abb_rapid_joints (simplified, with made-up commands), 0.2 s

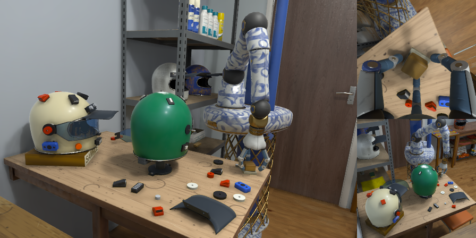R joints -52 48 7 124 -14 18 19, 218 269 35, -11 -13 -99, 61 78 -17, 67, tips 0 -41 147, 36 21 147, -36 21 147. Torso joints 588. Base. Camera 1078 852 429, -61 -77 -21, -79 61 5
MoveAbsJ [-52.0,48.3,7.1,124.2,-14.0,18.0,18.9], v10, fine, tool0;
g_MoveTo 67.5;
Set_thumb [0.0,-41.4,146.6];
Set_index [36.2,21.1,146.6];
Set_middle [-36.2,21.1,146.6];
Set_torso [587.9];
Set_base [0.0,0.0,0.0];

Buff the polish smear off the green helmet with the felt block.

MoveAbsJ [-52.0,48.3,7.1,124.3,-14.0,17.9,18.9], v10, fine, tool0;
g_MoveTo 54.4;
Set_thumb [0.0,-32.9,146.6];
Set_index [28.7,16.6,146.6];
Set_middle [-28.7,16.6,146.6];
Set_base [0.1,-0.1,0.0];
